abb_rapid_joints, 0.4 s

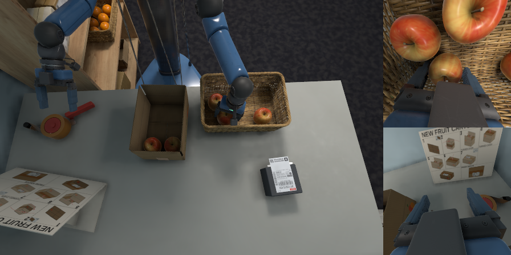R joints 7 -12 123 -1 -56 1, 532 -275 265, 81 -12 -57, -14 -99 1, 94. L joints 18 13 73 8 -82 142, 509 328 45, 9 -11 -99, 32 94 -7, 82. Torso joints 790. Base. Camera 817 190 879, -30 -2 -95, 3 100 -3
T_ROB_R: MoveAbsJ [7.1,-11.5,123.0,-1.0,-56.3,0.8], vmax, fine, tool0;
T_ROB_R: g_MoveTo 94.0;
T_ROB_L: MoveAbsJ [18.5,12.8,72.5,7.7,-82.2,142.1], vmax, fine, tool0;
T_ROB_L: g_MoveTo 81.7;
Set_torso [790.2];
Set_base [0.0,0.0,0.0];

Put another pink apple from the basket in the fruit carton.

T_ROB_L: MoveAbsJ [18.5,13.1,70.7,7.8,-80.9,141.9], vmax, fine, tool0;
T_ROB_L: g_MoveTo 75.7;
Set_base [-0.2,-0.1,0.0];
